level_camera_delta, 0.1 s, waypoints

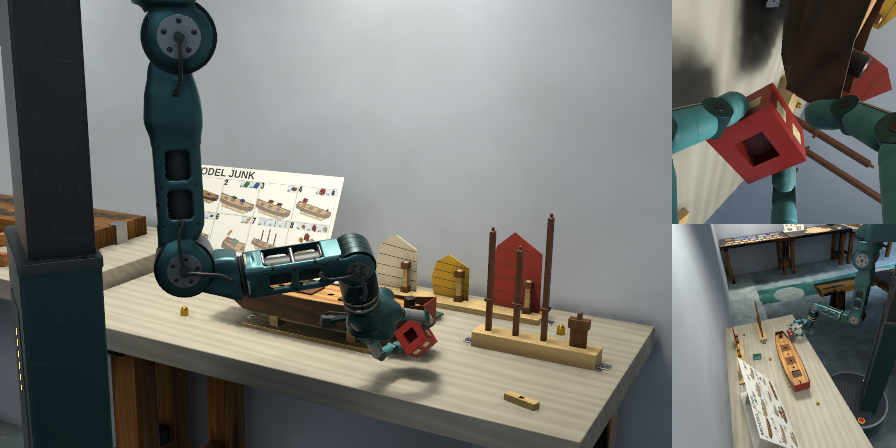R 129 551 1486, 56 45 70, 40 -88 25, 48, tips 0 -36 152, 22 13 150, -31 18 152. Base. Camera 1377, 0 24 97, 100 0 0

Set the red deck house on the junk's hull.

R484489505478475487488t500504499i504502501m505496498 B500500500
